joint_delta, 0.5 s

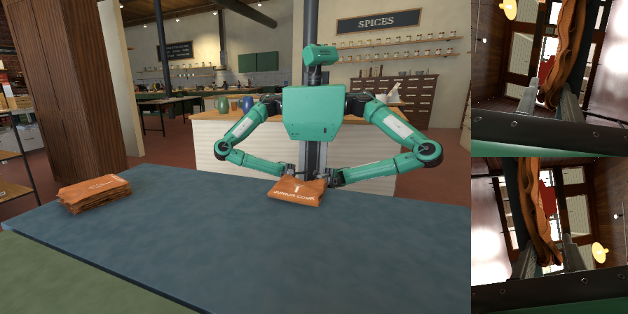R joints 55 31 -116 119 -64 -95 11, 483 -55 11, 94 22 26, -27 4 96, 37. L joints 58 39 -117 119 -69 -82 22, 497 72 12, 89 -38 26, 27 -4 -96, 30. Torso joints 554. Base. Camera 1552 101 459, -89 -35 -30, -35 93 -5

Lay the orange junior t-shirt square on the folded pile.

R499500501499501501501483 L499499499499500501496486 B500500500
